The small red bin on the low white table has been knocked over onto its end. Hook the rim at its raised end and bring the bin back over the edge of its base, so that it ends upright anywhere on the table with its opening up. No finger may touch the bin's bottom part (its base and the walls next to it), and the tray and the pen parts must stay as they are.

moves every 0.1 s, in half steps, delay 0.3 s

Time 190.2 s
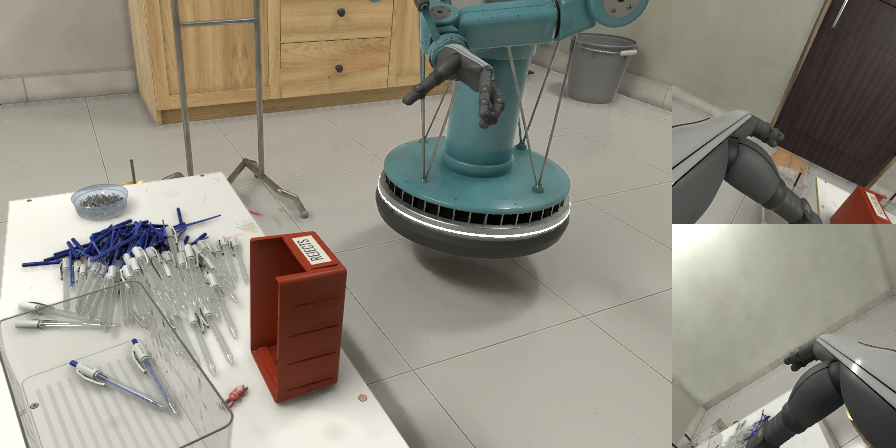C529 R465529562486531406401500515096t515488623i521606624m504606625e527543664 L546562456450541424417500555096t515512623i521394624m504394625e617528505

hold
L489500491503502497500t500494501i500506501m500506500
L470502478508504491500t500489501i500511501m500512500
L450504461514508483500t500489501i500512501m500512500
L436504449518510478500t500488500i500512500m500512500
L423504440521512475500t500488500i500511500m500512500
L415506436525514471500t500488500i500511500m500512500e417546463
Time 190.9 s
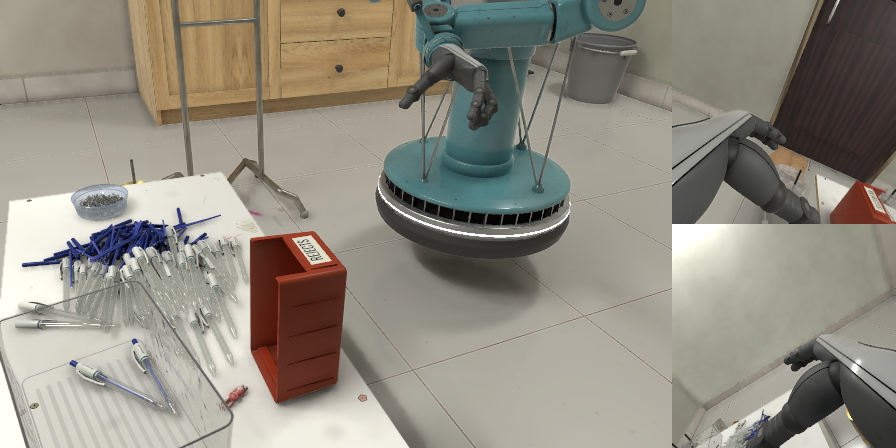C529 R465529562486531406401500515096t515488623i521606624m504606625e527543664 L542562453450546427418501557086t515504624i521403626m504402625e616530503

L412508431528516468500t500488500i500511500m500512500e403552484
L410510431528516468500t500489500i500510500m500511500e387552493
L409512430529516466500t500496500i500502500m500501500e371544489
L409514430531518465500t501485498i500509499m500505499e361530482
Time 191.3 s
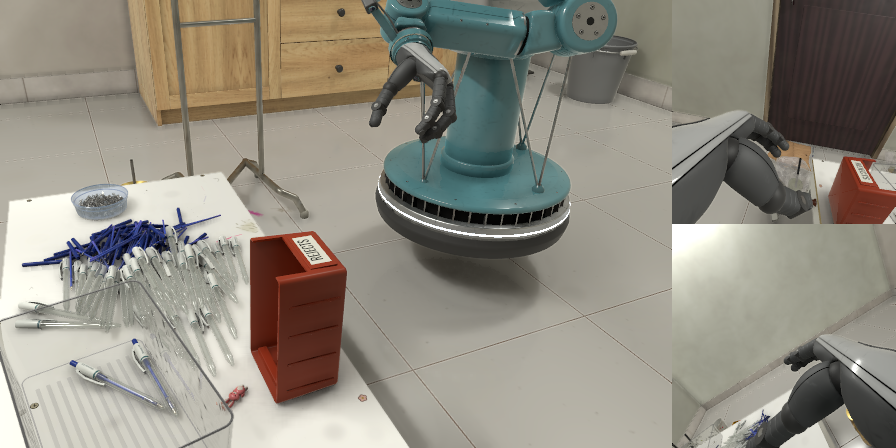C529 R465529562486531406401500515096t515488623i521606624m504606625e527543664 L526564441455566440424507565058t515490624i521417626m504417625e602538494

L409514430533520463500t500499500i500502500m500502500e353514476
L409516430532520461500t500494499i500506499m500504499e345496472
L409518430534520460500t499504500i500498500m500501500e343474467
L412522433534520460500t500503500e344452462
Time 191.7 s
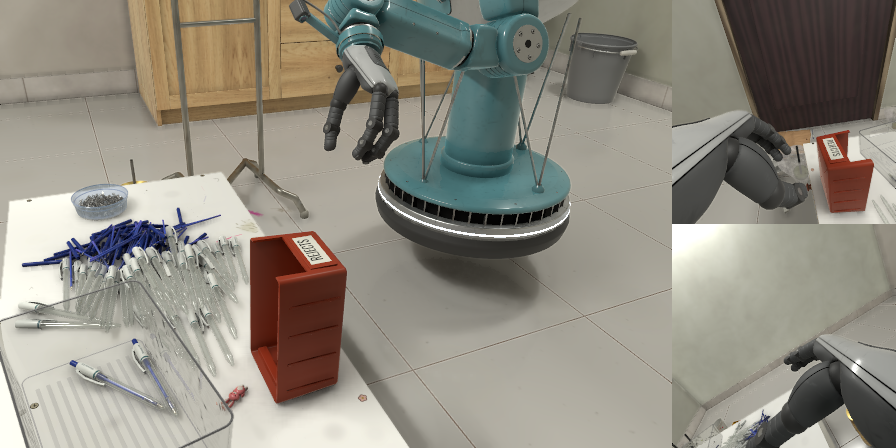C529 R465529562486531406401500515096t515488623i521606624m504606625e527543663 L507567427468587462435509575037t516478624i521426625m504424625e575547491

L420522439532518461500e356436461
L431520446529518464500e373422462
L445516456524516470500e398416460
L459514469518512478500
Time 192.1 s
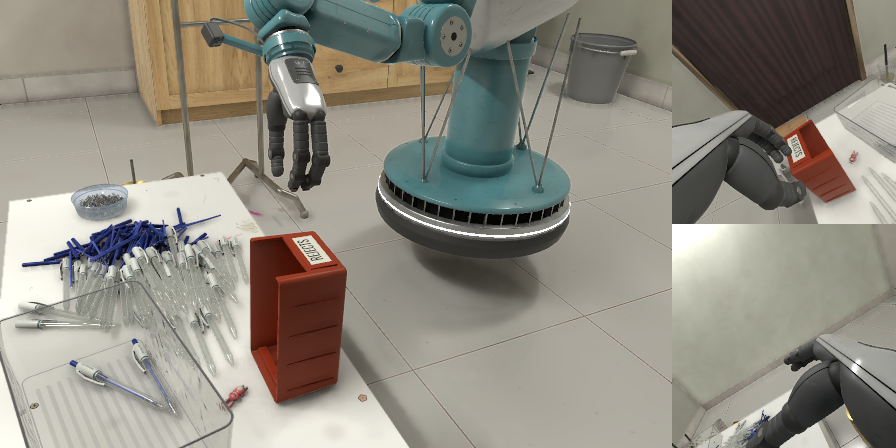C529 R465529562486531406401500515096t515488623i521606624m504606625e527543663 L490572413491599488448506585038t515480624i521426625m504426625e543542484

L475512479512508484500
hold
hold
L500500500
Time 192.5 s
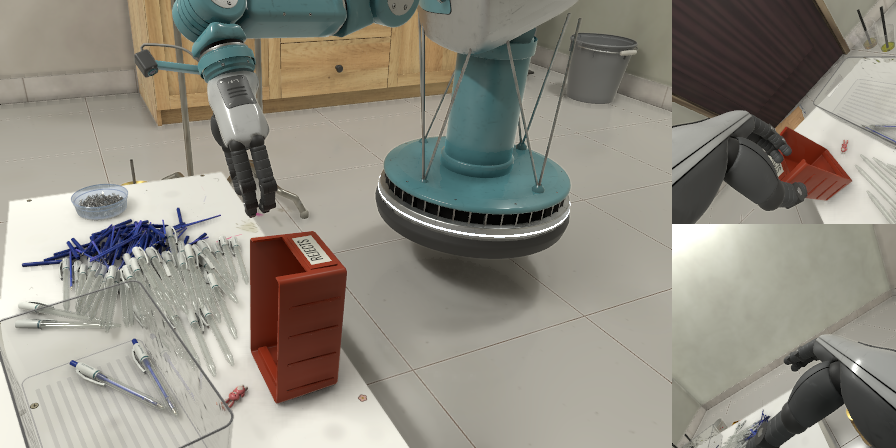C529 R465529562486531406401500515096t515488623i521606624m504606625e527543663 L480575406511599505457500590040t515481624i521426625m504426625e521525476

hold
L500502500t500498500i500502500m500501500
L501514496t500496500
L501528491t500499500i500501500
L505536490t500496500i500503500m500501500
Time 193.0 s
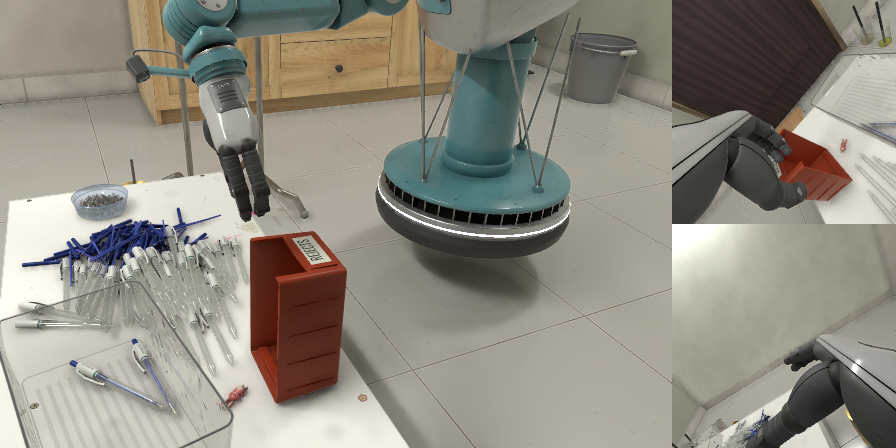C529 R465529562486531406401500515096t515488623i521606624m504606625e527543663 L479575405513599506458500591040t515481624i521426625m504426625e518521473

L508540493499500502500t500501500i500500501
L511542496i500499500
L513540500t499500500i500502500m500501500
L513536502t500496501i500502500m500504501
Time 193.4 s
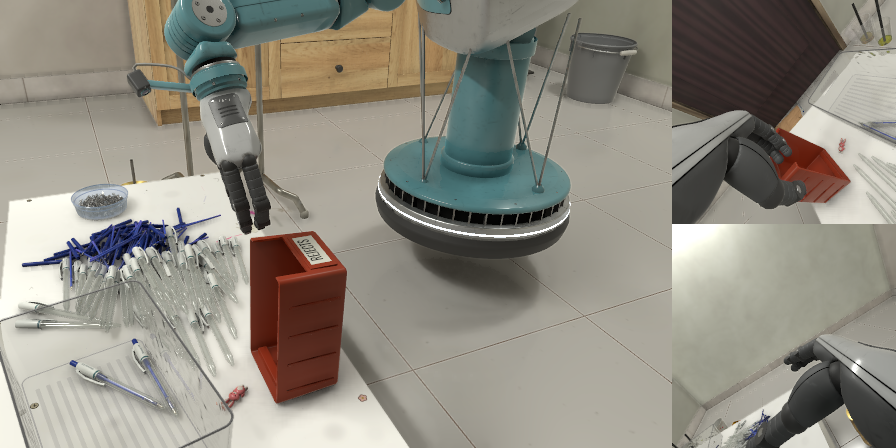C529 R465529562486531406401500515096t515488623i521606624m504606625e527543664 L479580404513599506459500591035t516478624i521428625m504427625e517519472

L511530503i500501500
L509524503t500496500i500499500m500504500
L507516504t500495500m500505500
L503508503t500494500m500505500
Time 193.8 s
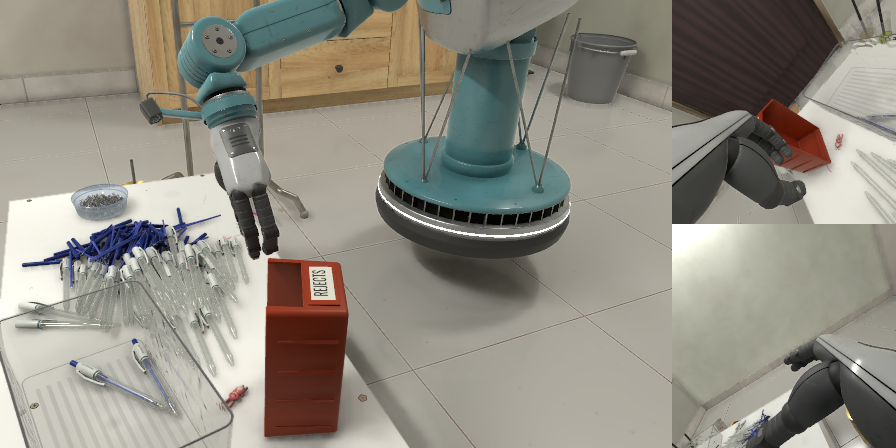C529 R465529562486531406401500515096t515488623i521606624m504606625e527543664 L482588403512599505458500591033t515477624i521429626m504429625e518520471

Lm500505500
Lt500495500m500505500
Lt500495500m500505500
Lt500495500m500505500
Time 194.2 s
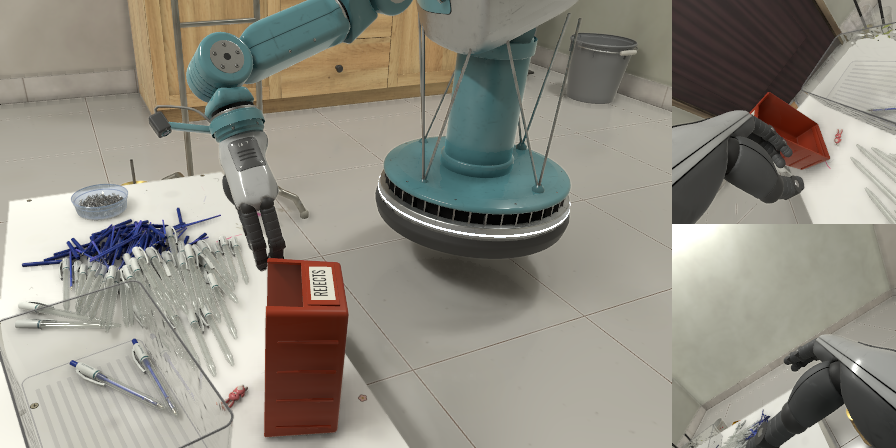C529 R465529562486531406401500515096t515488623i521606624m504606625e527543664 L483592404512599505458500591025t515471625i521428626m504435625e519521472

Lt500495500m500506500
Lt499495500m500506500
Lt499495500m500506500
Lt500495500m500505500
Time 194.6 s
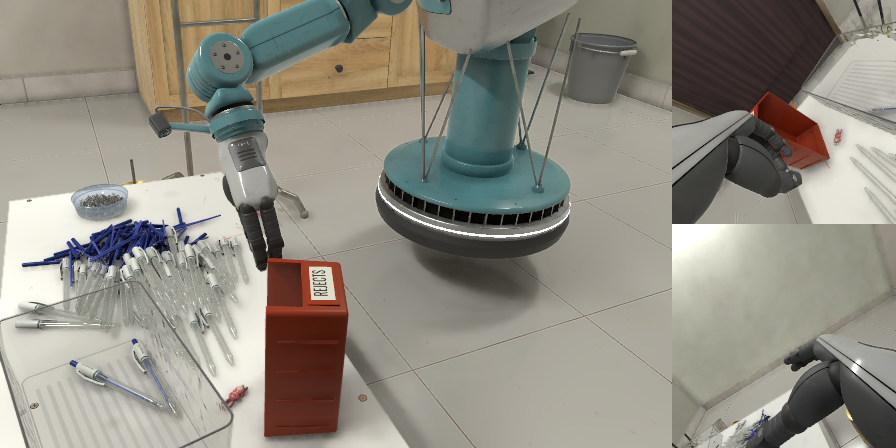C529 R465529562486531406401500515096t515488623i521606624m504606625e527543664 L483592404512599505458500591016t516465625i521428626m504441626e519521472

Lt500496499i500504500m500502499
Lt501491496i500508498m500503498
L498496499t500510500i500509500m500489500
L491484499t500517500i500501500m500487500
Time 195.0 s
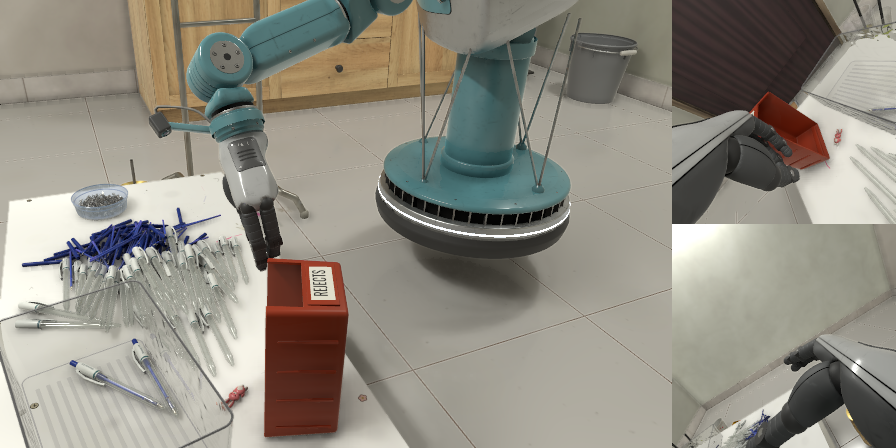C529 R465529562486531406401500515096t515488623i521606624m504606625e527543663 L483592404512599505458500591007t515460625i521428626m504448626e519521472

L485468498t499521502i500493501m500483501
L478456496501502502500t500514500m500487500
L480450489500508500500t500507500m500492500
L489452478499518498500
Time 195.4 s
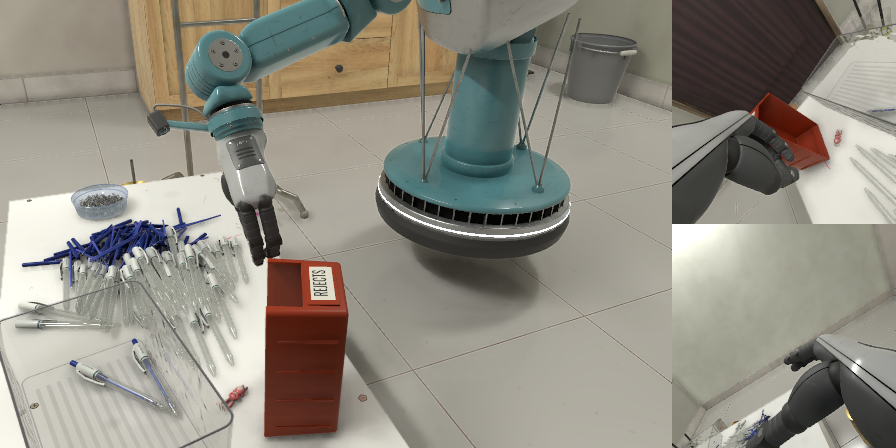C529 R465529562486531406401500515096t515488623i521606624m504606625e527543663 L483591404512599505458500591011t515464624i521436625m504441625e519520472

L500462466501528498500
L512476459501534498500
L519492459501534496500e520514496
L527514465501530496500e519516500
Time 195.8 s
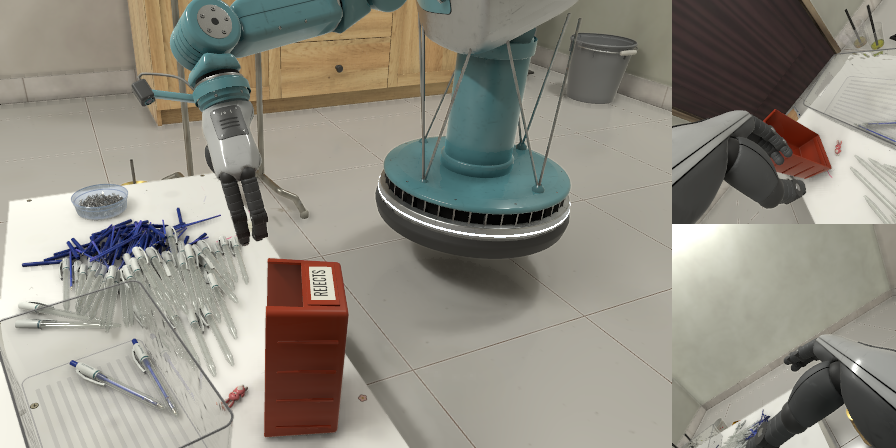C529 R465529562486531406401500515096t515488623i521606624m504606625e527543663 L479581401512599504464500593034t515477624i521428626m504429625e518520472

L530532476499522498500e523518499
L530544489500512500500e525520501
L525546499t500495500i500506500m500505500
L521544502
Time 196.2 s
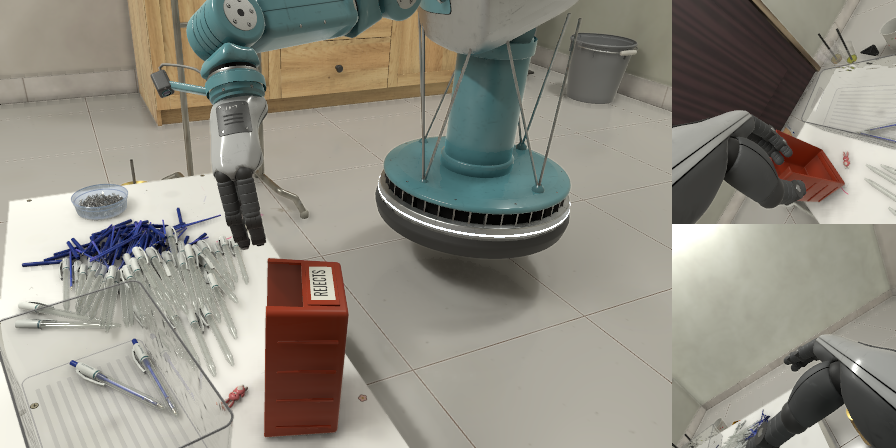C529 R465529562486531406401500515096t515488623i521606624m504606625e527543664 L483579393515599502487500599034t515478624i521428626m504429625e522523470

L517536501t500495500i500506500m500505500
L513526500t500496500i500506500m500505500
L509518501t500496500i500506500m500505500
L504508501t500496500i500506500m500505500
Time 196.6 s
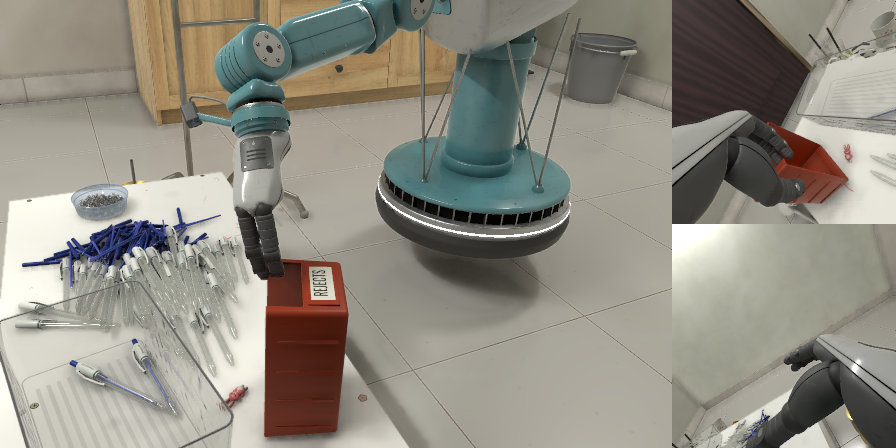C529 R465529562486531406401500515096t515488623i521606624m504606625e527543664 L488588392516599502492500600027t515475624i521432626m504432625e526526470

Lt500496500i500507500m500505500
Lt500496500i500506500m500505500
Lt500496500i500503499m500505500
Lt500496500i500500499m500505500
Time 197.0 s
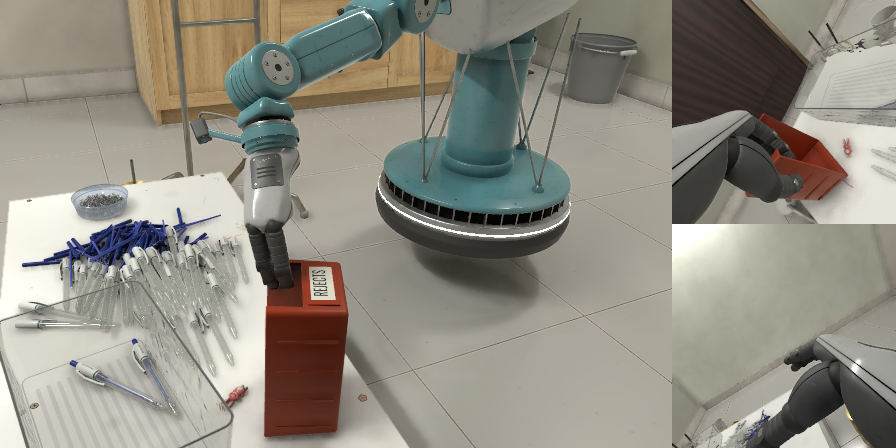C529 R465529562486531406401500515096t515488623i521606624m504606625e527543664 L490592392516599501492500600016t515470624i521439626m504438625e527527470

Lt500496500m500505500
Lt499496500m500501500
Lt499495500m500499500
Lt500498499i500501500m500502499
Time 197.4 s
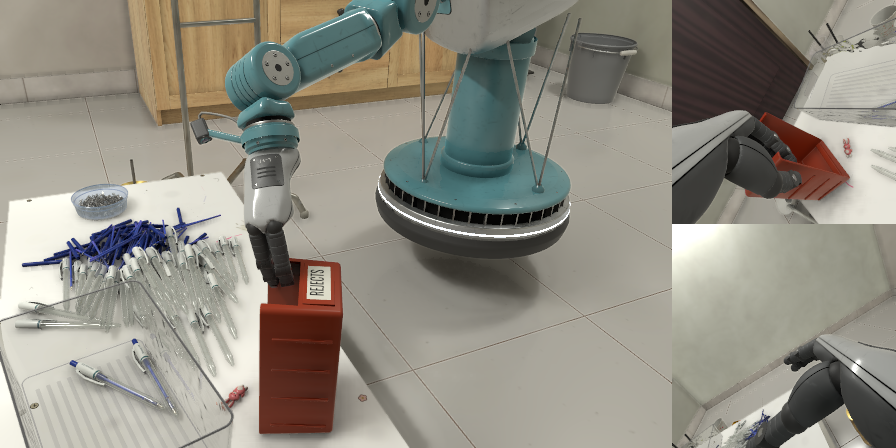C529 R465529562486531406401500515096t515488623i521606624m504606625e527543664 L490592392516599501492500600006t516465624i521444625m504444625e527527470

Lt501491496i500506498m500505498
Lt502484494i499511496m500508497
Lt502481492i499511495m500508496
Lt502483493i499509496m501508496
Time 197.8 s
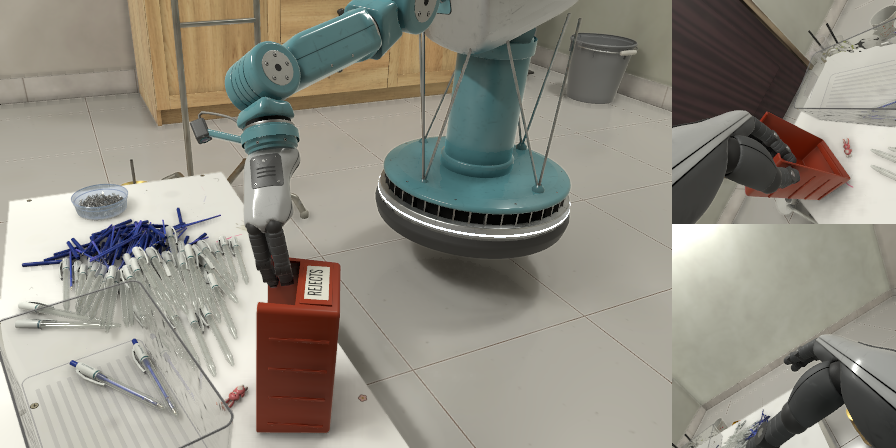C529 R465529562486531406401500515096t515488623i521606624m504606625e527543664 L490592392515599501492500600003t515462625i521443625m504444626e527527470

L507496496500496506500m501509496
L514492491498492513500e510518514
L517490486497484518500e508514512
L514490483497478518500
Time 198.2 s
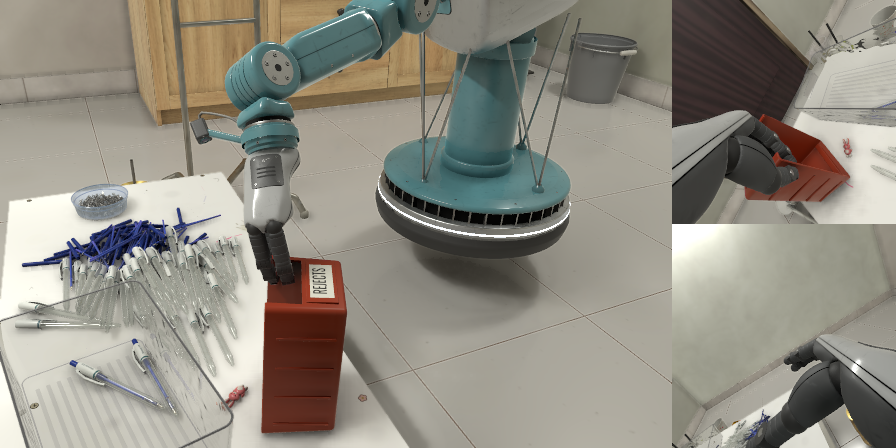C529 R465529562486531406401500515096t515488623i521606624m504606625e527543664 L490592392516599501492500600000t515459623i521447624m504446625e527527470

L511490480495472518500
L508492479495468518500
L504494480495466518500
L500496481493466517500
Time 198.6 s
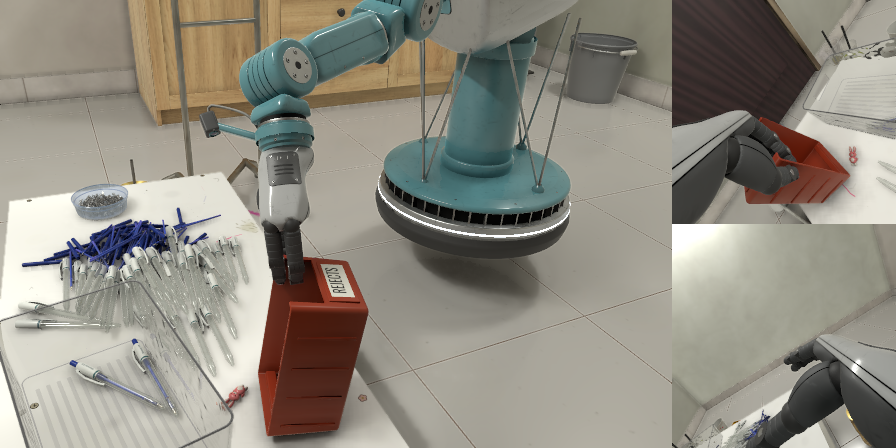C529 R465529562486531406401500515096t515488623i521606624m504606625e527543664 L492590390504600501482500598000t516459623i521447624m504447625e529529472

L498496486493466517500
L496498489492466515500t500483493i500510496m500506497
L495498491490464516500
L496500495488464514500
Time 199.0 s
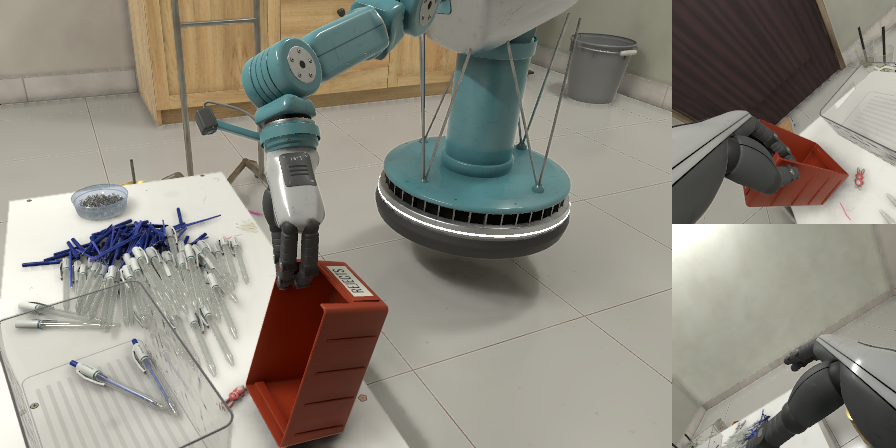C529 R465529562486531406401500515096t515488623i521606624m504606625e527543664 L493589385491600496459500591000t516459623i521446624m504447625e528526470

L496500499488466514500
L495502504488466514500
L497502509487466512500
L498504515485466511500
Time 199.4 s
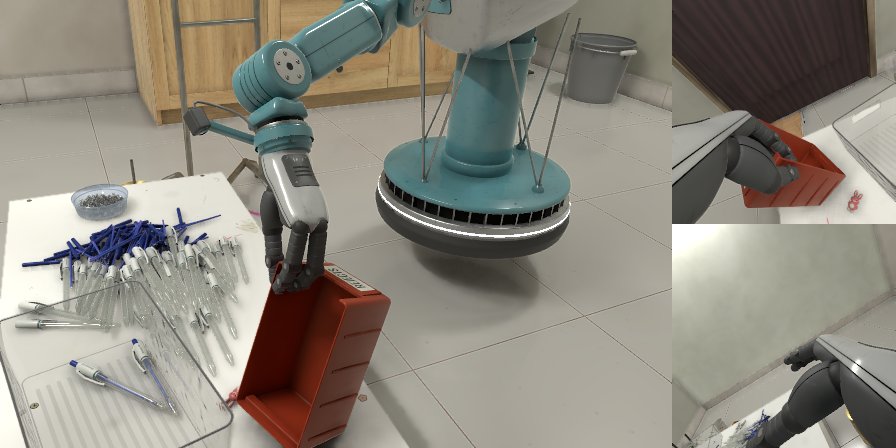C529 R465529562486531406401500515096t515488623i521606624m504606625e527543664 L492589383482597486437500578000t516459623i522446624m503448625e525523468

L503506522483468512500
L508506527483468512500
L508508533484466509500
L505512538486464509500t499484494
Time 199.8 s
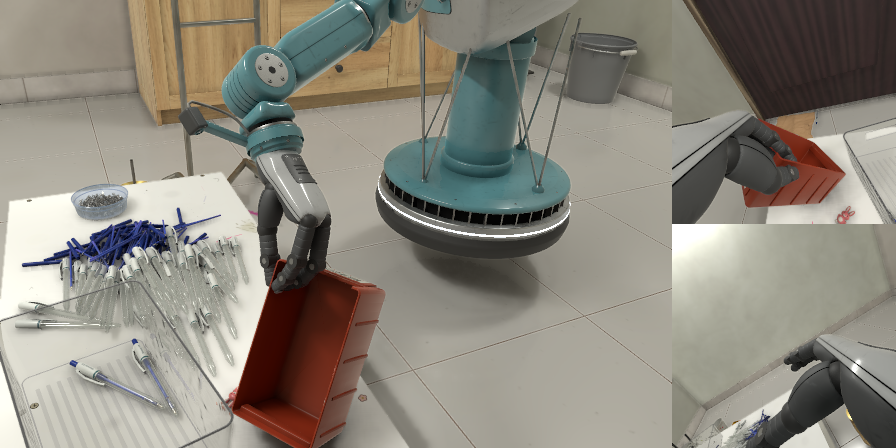C529 R465529562486531406401500515096t515488623i521606624m504606625e527543663 L491589384479593471420500560000t516459623i522446624m503448625e523522469

L503514543486464509500
L500516548488464508500t500484493m501508496
L494520554488466510500
L487526559490466514500
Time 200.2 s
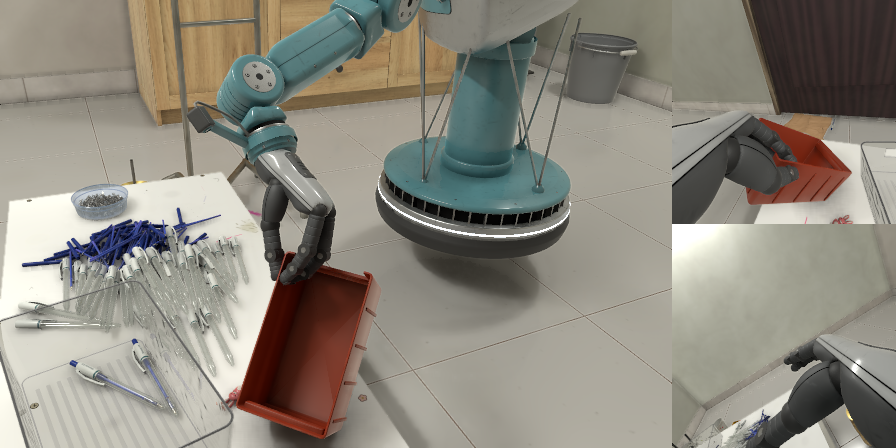C529 R465529562486531406401500515096t515488623i521606624m504606625e527543663 L492591390481588455408500539000t515459623i522447624m503447625e522526475

L482536564491470519500
L480546565492478523500
L489556547495492525500
L499558523499506523500i499506497m502510494
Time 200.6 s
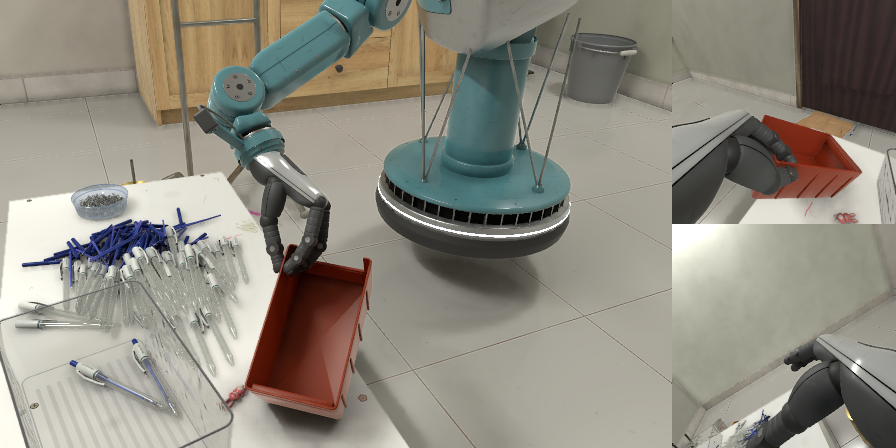C529 R465529562486531406401500515096t515488623i521606624m504606625e527543663 L492595401487582444401495515000t515460623i522448624m503446626e518525478

L503554503504512520500
L501546491505512517500
L502536487506508513500
L501526489507506508500
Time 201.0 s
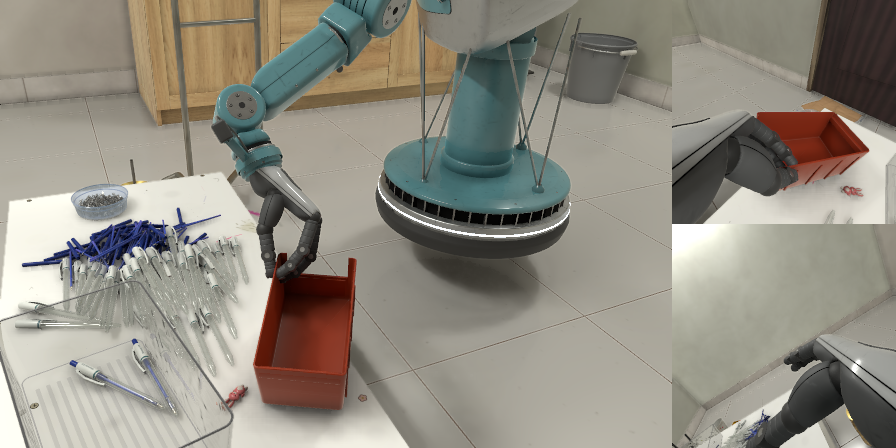C529 R465529562486531406401500515096t515488623i521606624m504606625e527543663 L489605410478576439403479509000t514461623i521449623m504446626e520531485

L500512492504504505500t503481493i499504499m499509495
hold
L501508502
L501508502
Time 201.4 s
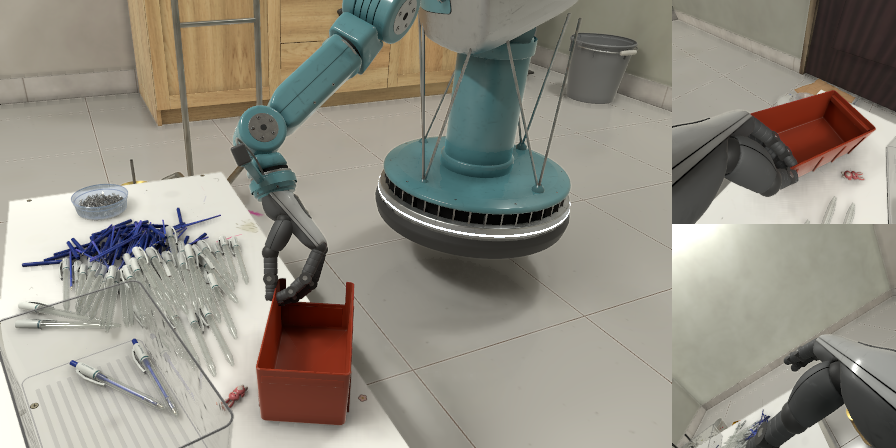C529 R465529562486531406401500515096t515488623i521606624m504606625e527543664 L489613408467576443406470514000t513462624i521450622m506446625e522531482

Lt504479492i500503499
Lt502488496i500502499m500505497
L501506502t500499500i500501500m500501500
L501504502t500501500i500499500m500499500
L501500502t500501500i500498500m500498500
L498494501t500501499i500497500m500497500
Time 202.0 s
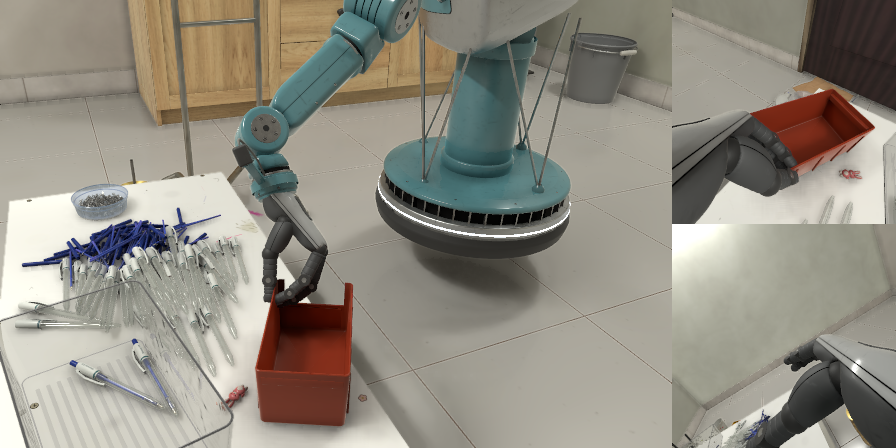C529 R465529562486531406401500515096t515488623i521606624m504606625e527543664 L489613408466575444406469515000t513462624i521450622m504446625e522531482

L498484501t500502499i500497500m500497500e510514514
L500472500t501507500i500489502m500490500
L503458503t501513500i500483502m500486500
L504442507t501516500i500478502m500483500
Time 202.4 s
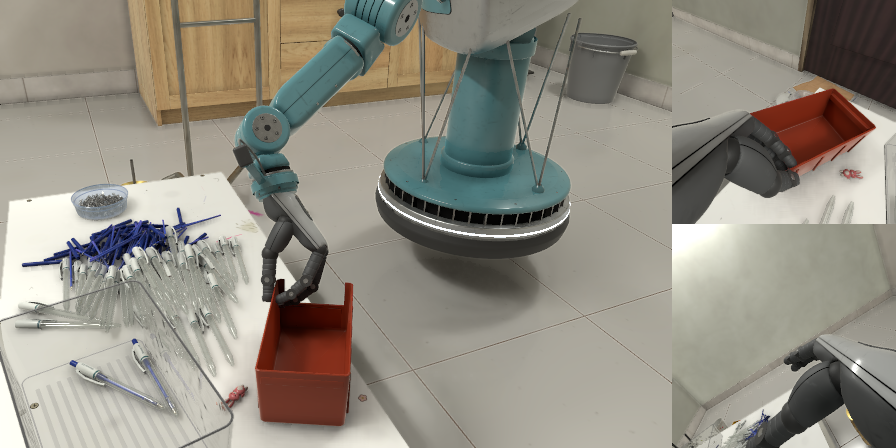C529 R465529562486531406401500515096t515488623i521606624m504606625e527543663 L489612408466576444406468515003t513465624i521448623m504444625e523532484

L511428515t501518500i500479501m500482500
L517422522t501516500i500483500m500484500
L520424523i500490500
L517436522e521518529
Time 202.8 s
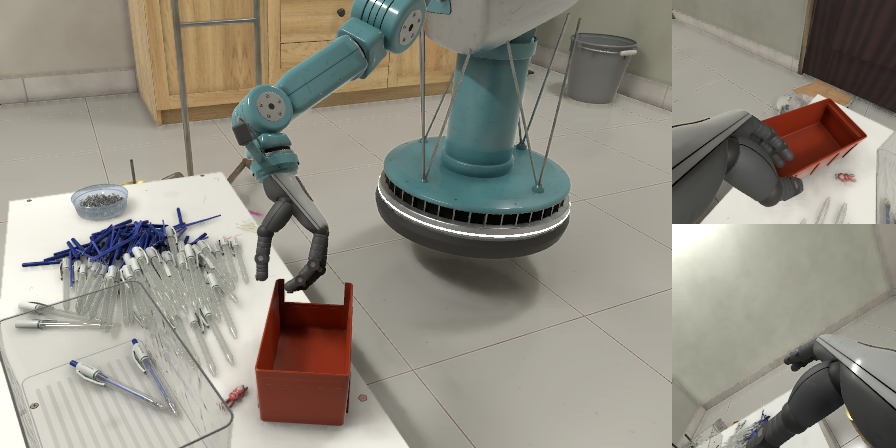C529 R465529562486531406401500515096t515488623i521606624m504606625e527543664 L489604409466576444406468515030t514476624i521432625m504431625e526537491

L512450517e522514512
L508468512e514508506
hold
hold
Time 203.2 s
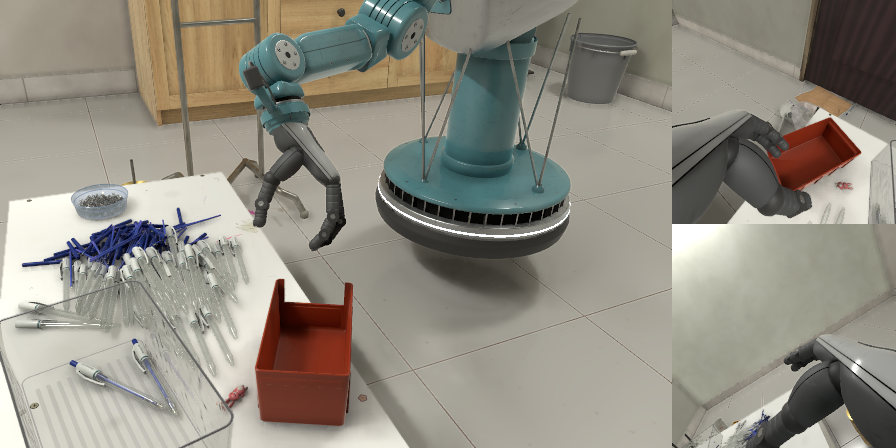C529 R465529562486531406401500515096t515488623i521606624m504606625e527543663 L493589414466576445406468515061t515491624i521415625m504415625e529542501

hold
hold
hold
hold
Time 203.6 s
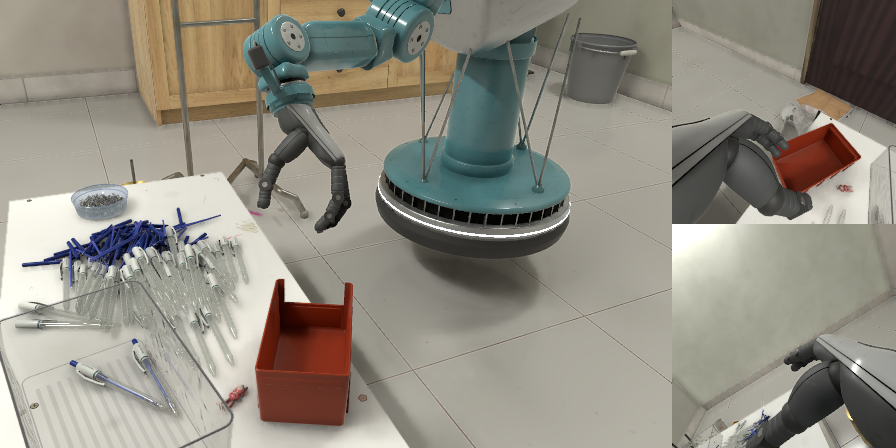C529 R465529562486531406401500515096t515488623i521606624m504606625e527543664 L494585415466576444406469515062t515492624i521415625m504415625e531543502

hold
hold
hold
hold
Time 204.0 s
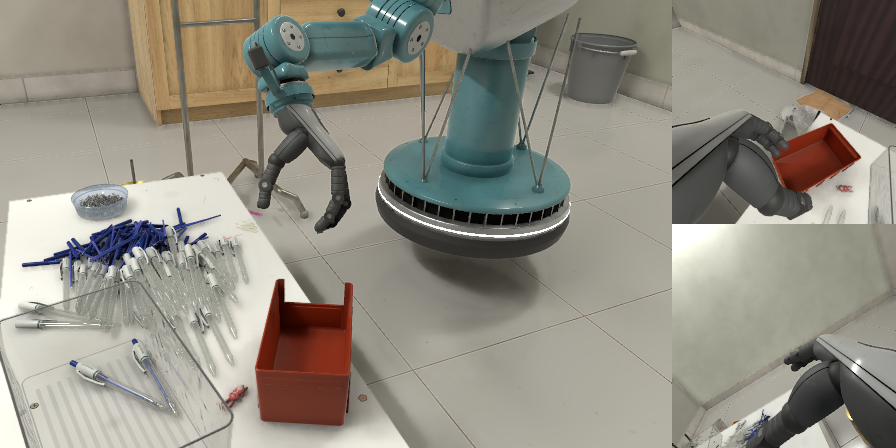C529 R465529562486531406401500515096t515488623i521606624m504606625e527543664 L494585415466576444406469515062t515492624i521415625m504415625e531543502

hold
hold
hold
hold
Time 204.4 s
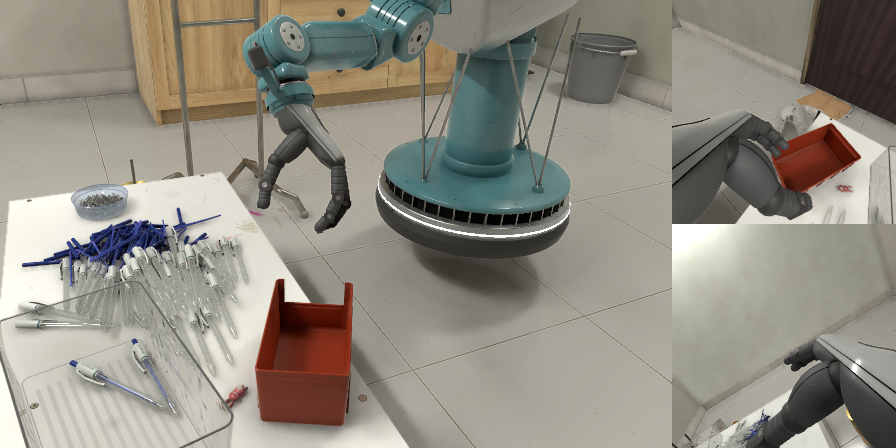C529 R465529562486531406401500515096t515488623i521606624m504606625e527543664 L494585415466576444406469515062t515492624i521415625m504415625e531543502

done
